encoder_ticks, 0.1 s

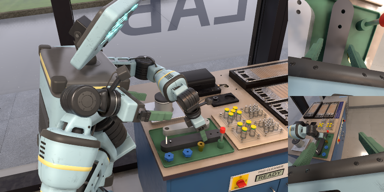R joints 123 133 -21 143 -43 81 21, 136 -365 449, 90 10 -42, 13 -99 4, 110. L joints 95 -6 -93 79 63 -81 -103, 474 -126 50, 32 -6 -95, -18 -98 0, 64. Torso joints 488. Base. Camera -124 -922 860, 33 78 -52, 91 -42 -5
3452,3559,1811,3679,1560,2966,2284,110,3128,1982,986,2943,2761,1124,872,64,488,0,0,2048

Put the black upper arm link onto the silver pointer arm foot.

3452,3559,1810,3679,1560,2966,2284,110,3125,1980,979,2935,2759,1133,871,64,488,0,0,2048
